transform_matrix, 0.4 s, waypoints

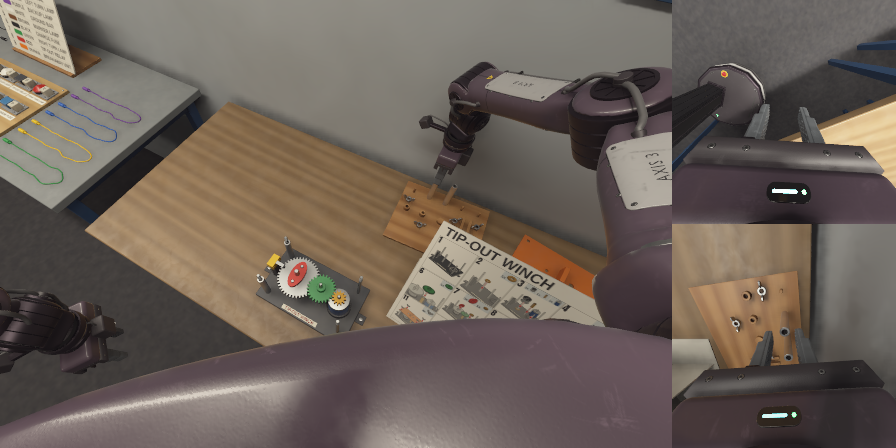R 589 -388 968, 0 0 -100, 77 -63 0, 31. L 287 418 961, 0 0 -100, 95 32 0, 41. Base. Head -10 60. Camera 121 -11 1615, 49 -9 -87, -17 -98 0
right matrix: 0.635 0.773 -0.003 0.589 0.773 -0.635 0.002 -0.388 0.000 -0.004 -1.000 0.968; gripper: 0.031
left matrix: -0.318 0.948 0.001 0.287 0.948 0.318 -0.004 0.418 -0.004 0.000 -1.000 0.961; gripper: 0.041
base: 0.000 0.000 0.000
head: -0.174 1.047

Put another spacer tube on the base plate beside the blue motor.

right matrix: 0.635 0.772 -0.001 0.591 0.772 -0.635 0.002 -0.389 0.001 -0.002 -1.000 0.936
